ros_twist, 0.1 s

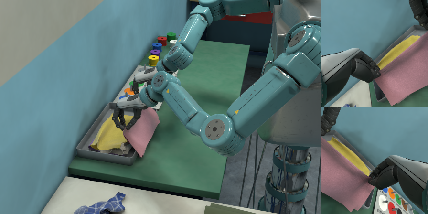R 545 -80 105, 15 -4 -99, 99 -5 15, 0, tips 15 38 123, 20 52 125, 4 50 124. L 556 110 105, 15 0 -99, -99 5 -15, 0, tips 16 -39 123, 21 -53 126, 4 -54 124. Base. Camera 231 1371 917, 14 -86 -49, -98 -18 2

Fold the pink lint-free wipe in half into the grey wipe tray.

right_twist: {linear: {x: 0.067, y: -0.004, z: -0.037}, angular: {x: 0.00, y: 0.00, z: 0.00}}
right_gripper: {position: 0.001}
right_thumb: {thumb_x: 0.000, thumb_y: 0.000, thumb_z: 0.000}
right_index: {index_x: 0.000, index_y: 0.000, index_z: 0.000}
right_middle: {middle_x: 0.000, middle_y: 0.000, middle_z: 0.000}
left_twist: {linear: {x: 0.068, y: -0.005, z: -0.035}, angular: {x: -0.04, y: 0.10, z: 0.01}}
left_gripper: {position: 0.000}
left_thumb: {thumb_x: 0.000, thumb_y: 0.000, thumb_z: 0.000}
left_index: {index_x: 0.000, index_y: 0.000, index_z: 0.000}
left_middle: {middle_x: 0.000, middle_y: 0.000, middle_z: 0.000}
cmd_vel: {linear: {x: 0.000, y: 0.000}, angular: {z: 0.00}}
